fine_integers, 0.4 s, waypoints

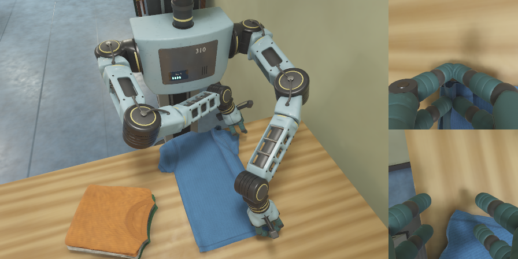R 245 178 856, 9 47 -88, 98 -20 0, 42, tips 19 -29 131, 19 29 131, -19 29 131, -19 -30 131. L 631 111 835, 38 32 -87, 0 -94 -34, 0, tips 19 4 131, 19 -5 133, -19 -8 129, -19 7 128. Base. Camera 711 -173 1567, -57 19 -80, 30 95 1
24462,17849,85612,-21480,-17486,-5483,4246,1858,-2917,13118,1857,2948,13136,-1857,2947,13091,-1857,-2979,13126,63080,11074,83537,-27487,875,-5372,0,1869,429,13097,1857,-460,13261,-1857,-850,12859,-1857,694,12811,0,0,0

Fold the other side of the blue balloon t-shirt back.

24718,18467,83724,-22128,-17025,-5439,4307,1858,-2971,13119,1857,2950,13139,-1857,2935,13094,-1857,-3044,13131,63093,11083,83523,-27479,879,-5377,0,1867,-2307,11216,1857,3603,9789,-1857,2402,10538,-1857,-2393,10614,19,0,0
